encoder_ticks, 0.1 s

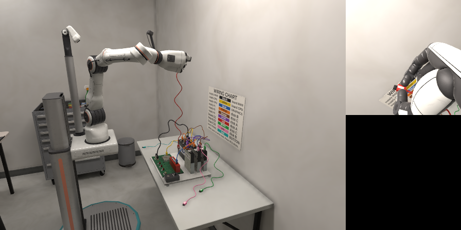R joints 63 11 75 47 99 -31, 548 -324 755, 54 81 -22, 83 -56 -5, 0, tips 25 50 155, 26 80 157, 9 64 89, -15 61 79, -31 59 72. Torso joints 591. Base. Camera 69 -1474 814, 34 90 -29, 94 -35 -1
2764,2179,2906,2587,3173,1693,0,25,50,155,26,80,157,9,64,89,-15,61,79,-31,59,72,591,0,0,2048

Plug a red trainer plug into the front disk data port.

2809,2200,2915,2578,3177,1650,0,27,67,147,30,62,146,9,64,89,-14,61,79,-30,59,73,591,0,0,2048
